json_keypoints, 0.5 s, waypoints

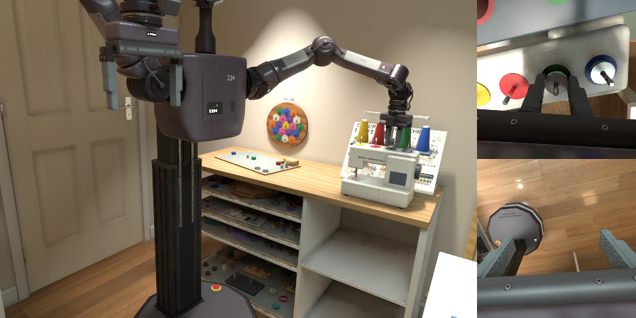R 399 -433 1201, 0 0 -100, 0 -100 0, 110. L 477 620 996, 0 1 -100, 98 -17 0, 29. Base. Camera 905 -739 1251, -66 71 -25, 73 69 3
{"right": {"points": [399.3, -432.9, 1320.7, 399.1, -367.9, 1200.7, 399.1, -497.9, 1200.7]}, "left": {"points": [477.0, 619.7, 1115.8, 500.8, 616.0, 995.7, 452.9, 624.5, 995.8]}, "base": [0.0, 0.0, 0.000]}

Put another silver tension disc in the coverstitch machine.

{"right": {"points": [399.3, -433.6, 1320.9, 399.0, -368.3, 1201.1, 399.0, -498.3, 1200.7]}, "left": {"points": [476.7, 620.3, 1109.1, 498.2, 617.0, 989.0, 454.9, 623.9, 989.1]}}
